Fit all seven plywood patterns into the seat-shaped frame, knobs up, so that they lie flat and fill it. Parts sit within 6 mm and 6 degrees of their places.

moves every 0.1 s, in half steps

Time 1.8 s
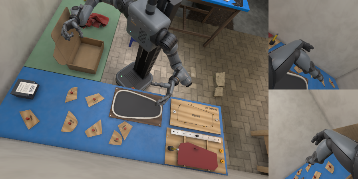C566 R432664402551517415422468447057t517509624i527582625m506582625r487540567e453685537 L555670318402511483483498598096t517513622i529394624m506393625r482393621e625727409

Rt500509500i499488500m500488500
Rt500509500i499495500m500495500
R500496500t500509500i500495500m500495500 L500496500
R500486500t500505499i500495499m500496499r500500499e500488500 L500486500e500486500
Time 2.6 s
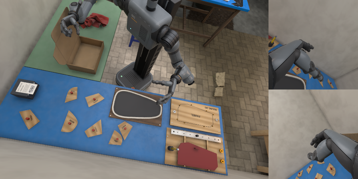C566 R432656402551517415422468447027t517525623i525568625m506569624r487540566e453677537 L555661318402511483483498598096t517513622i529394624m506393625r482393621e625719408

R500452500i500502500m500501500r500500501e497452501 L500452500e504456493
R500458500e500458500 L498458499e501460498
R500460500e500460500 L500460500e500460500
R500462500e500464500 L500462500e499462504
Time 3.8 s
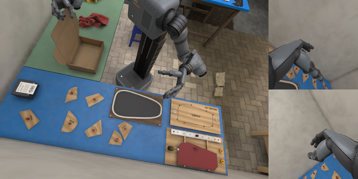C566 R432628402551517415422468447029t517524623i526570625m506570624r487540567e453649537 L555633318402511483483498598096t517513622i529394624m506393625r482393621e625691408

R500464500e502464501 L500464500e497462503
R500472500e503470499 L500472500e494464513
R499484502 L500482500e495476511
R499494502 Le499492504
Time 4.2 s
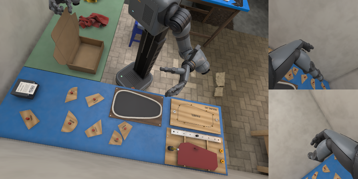C566 R432621402551517415422468447029t517524623i526570625m506570624r487540567e454642537 L555627318402511483483499598096t517513622i529394624m506393625r482393621e624684409

hold
L500500500
hold
hold
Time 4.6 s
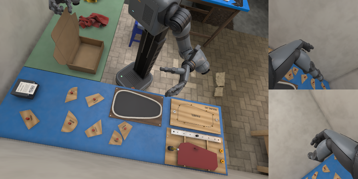C566 R432621402551517415422468447029t517524623i526570625m506570624r487540567e454642537 L555627318402511483483498598096t517513622i529394624m506393625r482393621e625684409

B500500502
B499500509
B498500522
R503500499 B498500537
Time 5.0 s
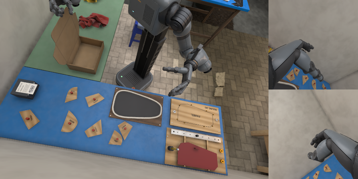C566 R435621397554517418424468444029t517524623i526570625m506570624r487540567e452642535 L561627318403511479479499598096t517513622i529394624m506393625r482393621e626684411

R505498497 L506500500 B497500548
R504498495 B496500557
B495500564
L502498501 B495500571
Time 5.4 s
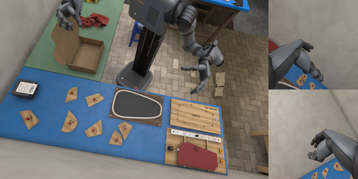C566 R451621377568517429435468431029t517524623i526570625m506570624r487540567e442642517 L589627322408511462461498592096t517513622i529394624m506393625r482393621e635684425

B495500574
B494500576
B494500575
R502500501 B495500572
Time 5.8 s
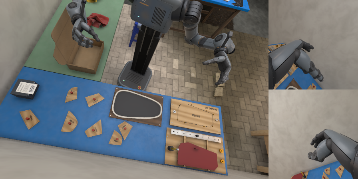C566 R475621357582517446453468418029t517524623i526570625m506570624r487540567e435642491 L622627335419511442441498581096t517513622i529394623m506393625r482393621e643684445

B495500566
B496500559
B496500550
B497500538
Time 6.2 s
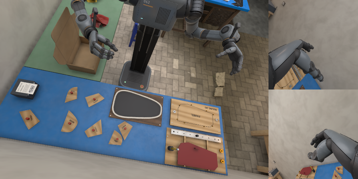C566 R495621345591517461467468411029t517524623i526570625m506570624r487540567e433642469 L644627349430511429428498570096t517513622i529394623m506393625r482393621e646684462

R497500501 B498500526
L496500499 B499500514
R496500501 B503500504
B512500499
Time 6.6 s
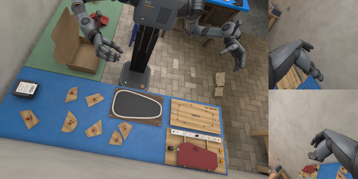C566 R500621343592517464471468410029t517524623i526570625m506570624r487540567e433642462 L648627352433511426426499567096t517513622i529394623m506393625r482393621e647684467

B524500499
B536500500
L498504485 B547500500
B555500501
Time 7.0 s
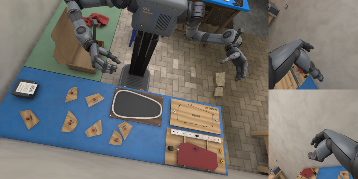C566 R497621329592517464471468410029t517524623i526570625m506570624r487540567e430642448 L646627338434511426426499567096t517513622i529394623m506393625r482393621e644684452

B560500501
B562500502
B561500502
B559500503
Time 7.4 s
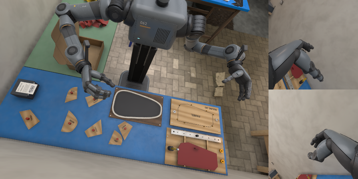C566 R493621298592517465471468410029t517524623i526570625m506570624r487540567e426642420 L641627308434511426425498566096t517513622i529394623m506393625r482393621e639684426

B552500502
B544500502
B534500501
B522500501
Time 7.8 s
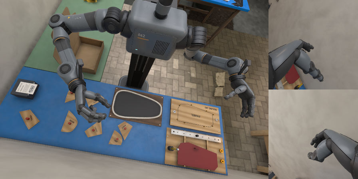C566 R490622278592517466472469409029t517524623i526570625m506570624r487540567e422642400 L638628289434511426425498566096t517513622i529394623m506393625r482393621e636684407

B509500500
hold
hold
hold
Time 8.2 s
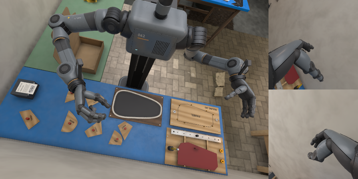C566 R490621280592517465472468410029t517524623i526570625m506570624r487540567e422642398 L638627290434511426425499566096t517513622i529394623m506393625r482393621e636684404

hold
hold
R499502497
R494508500500504500500
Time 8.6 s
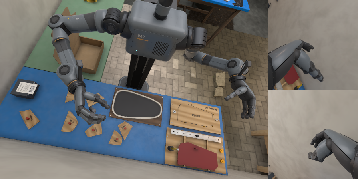C566 R490622278592517465472468410029t517524623i526570625m506570624r487540567e422642398 L638627289434511426425498566096t517513622i529394623m506393625r482393621e636684404

R482522499504508499500
R468540494507514498500
R453560490509520499500
R438580491515528500500
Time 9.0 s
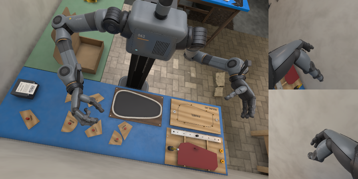C566 R481633277587518455460474412029t517524623i526570625m506570624r487540567e423646402 L638627290434511426425498566096t517513622i529394623m506393625r482393621e636684404

R425598498518532503500
R413614511520536504500
R402628524524542505500
R395638541529544509500
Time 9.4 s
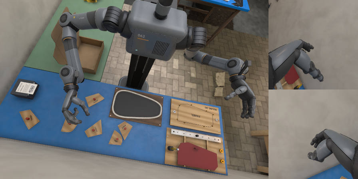C566 R463656279573528438439485422029t517524623i526570625m506570624r487540567e428652415 L638627290434511426425498566096t517513622i529394623m506393625r482393621e636684404

R389646562534544511500e533514581
R389650583538544512500e539508585
R393644603540544514500
R396634621541542517500
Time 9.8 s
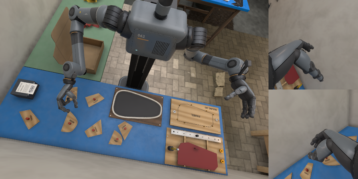C566 R435693301543556429415498448029t517524623i526570625m506570624r487540567e436654434 L638627290434511426425498566096t517513622i529394623m506393625r482393621e636684404

R404622634541538517500
R417606640541534515500e545480570
R428586637540530514500
R442568627534526513500
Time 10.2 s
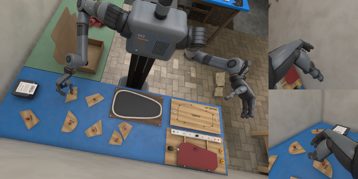C566 R417715332519579442405501470029t517524623i526570625m506570624r487540567e446649449 L638627290434511426425498566096t517513622i529394623m506393625r482393621e636684404

R456550608530520511500
R470534585523516507500
R481520555515510505500
R492510527508504502500
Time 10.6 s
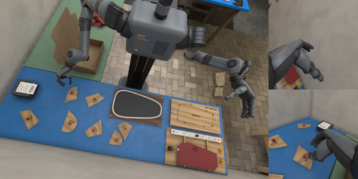C566 R411722349510587453402500480029t517524623i526570625m506570624r487540567e452644456 L638627290434511426425498566096t517513622i529394623m506393625r482393621e636684404

hold
hold
hold
hold
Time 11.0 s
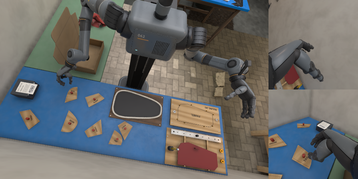C566 R411723350510588454402500480029t517524623i526570625m506570624r487540567e452644456 L638627290434511426425498566096t517513622i529394623m506393625r482393621e636684404

R502516492
R503532484502500501500
R501534482
R503530482
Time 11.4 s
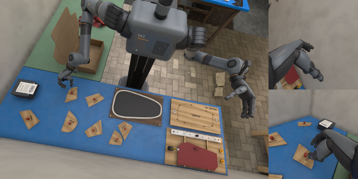C566 R411729347509588454402500480029t517524623i526570625m506570624r487540567e452649453 L638627290434511426425498566096t517513622i529394623m506393625r482393621e636684404

R503518490
hold
hold
hold
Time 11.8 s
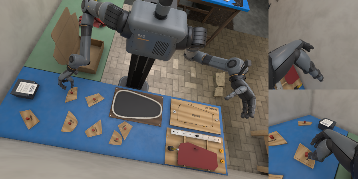C566 R412730346509588454402500480029t517524623i526570625m506570624r487540567e452652452 L638627290434511426425498566096t517513622i529394623m506393625r482393621e636684404

hold
R498500499
hold
R499500502
hold
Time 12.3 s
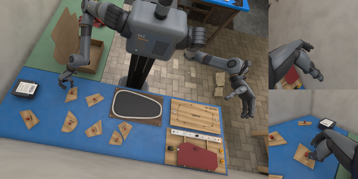C566 R411730346509588454402500480029t517524623i526570625m506570624r487540567e452652452 L638627290434511426425498566096t517513622i529394623m506393625r482393621e636684404

hold
hold
R501512496
R502526494
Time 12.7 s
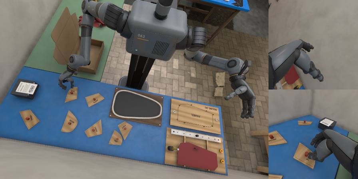C566 R412731346509588454402500480029t517524623i526570625m506570624r487540567e452653452 L638627290434511426425498566096t517513622i529394623m506393625r482393621e636684404

R502530492501500498500
R502526494
R501514496
hold
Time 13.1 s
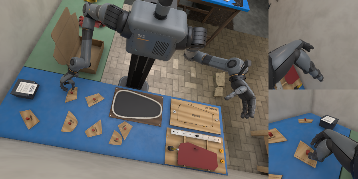C566 R412736344510588455402501480029t517524623i526570625m506570624r487540567e453657450 L638627290434511426425498566096t517513622i529394623m506393625r482393621e636684404

hold
hold
R502512494t500504500i500495500m500495500e496506492
R504526489
R503532484t500504500
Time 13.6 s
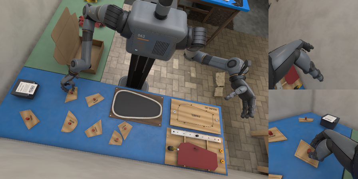C566 R412740343510588454402501480022t517527623i525566625m506566624r487540567e453659448 L638627290434511426425498566096t517513622i529394623m506393625r482393621e636684404

R503530482t500504500i500495500m500495500
R504520489i500495500m500495500
R501510496t500503500i500495500m500495500
Rt500504500i500495500m500495500
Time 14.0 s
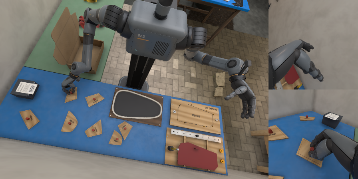C566 R413744341510588454402501480014t517530623i525560625m506560624r487540567e454663446 L638627290434511426425498566096t517513622i529394623m506393625r482393621e636684404

Ri500495500m500495500
Rt500499500i500495500m500495500
R500502500i500500499m500498500
Rt500505499i500497499r500500499
Rt500508498m500500499r500500497
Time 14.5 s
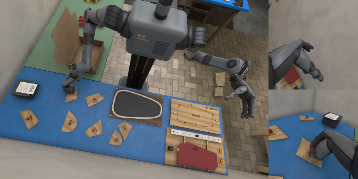C566 R413744341510588455402501480011t517530624i524558625m506556625r487540567e454663446 L638627290434511426425498566096t517513622i529394623m506393625r482393621e636684404

hold
Rr500500497
R500498500t501505499r500500497
R500474500
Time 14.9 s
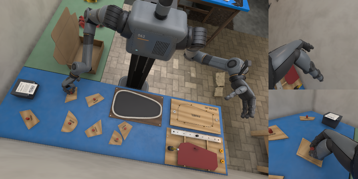C566 R413744341510589455402501480010t517532623i525558625m506557624r487540563e454663446 L638627290434511426425498566096t517513622i529394623m506393625r482393621e636684404

R502448501r500501498e481462513
R519430500e480452517
R544426499501502498500e490458520
R570444497e507482517
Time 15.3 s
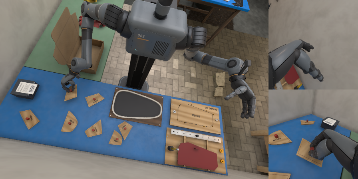C566 R416732341510589455402501481010t517532623i525559625m506557624r487541561e451654450 L638627290434511426425499566096t517513622i529394623m506393625r482393621e636684404

R592470495502502501500e520508510
R600486495504504501500e526526504
R602494494e527534500
R602496494502502501500e528536496
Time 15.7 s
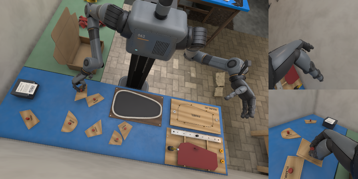C566 R439726339509589456401501483010t517532623i525559625m506557624r487541561e456659451 L638627290434511425425498566096t517513622i529394623m506393625r482393621e636684404

R602496496502502501500e530538490
R602498496503502499500e533542487
R602498496503502499500e534546483
R602498496504502501500e538548480
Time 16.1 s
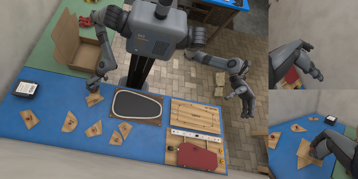C566 R459725338507590457401501485010t517532623i525559625m506557624r487541561e463668449 L638627290434511425425498566096t517513622i529394623m506393625r482393621e636684404

R600498495e543546476
R600498493503502499500e548546473
R600498495503502499500e551546470
R602500496503502499500e556544469
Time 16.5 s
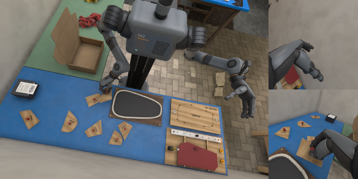C566 R484724337505591459401500487010t517532623i525559625m506557624r487541561e474679443 L638627290434511425425498566096t517513622i529394623m506393625r482393621e636684404

R602508496504502499500e558538468
R592526495503502499500e554532468
R575546496503502499500e542524473
R542554498
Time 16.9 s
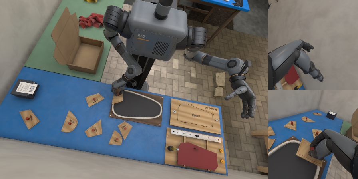C566 R504730335504592461401500489010t517532623i525559625m506557624r487541561e485686435 L638627290434511425425498566096t517513622i529394623m506393625r482393621e636684404

R513550500
R499530502
R497510501
hold
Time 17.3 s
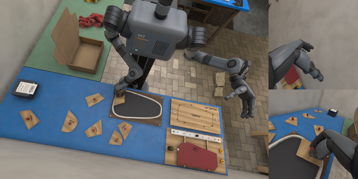C566 R506737335505592461401501489010t517532623i525559625m506557624r487541561e486687435 L638627290434511426425498566096t517513622i529394623m506393625r482393621e636684404

hold
R502504501489502501500
R503508503481504500500
R503508503487502502500
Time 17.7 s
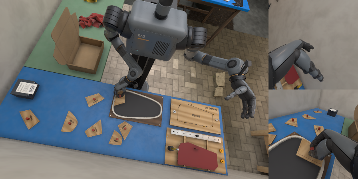C566 R506738335504589455400500491010t517532623i525559625m506557624r487541561e485686436 L638627289434511426425498566096t517513622i529394623m506393625r482393621e636684404

R501508503496500501500
R500512500
R500514500
R500510500
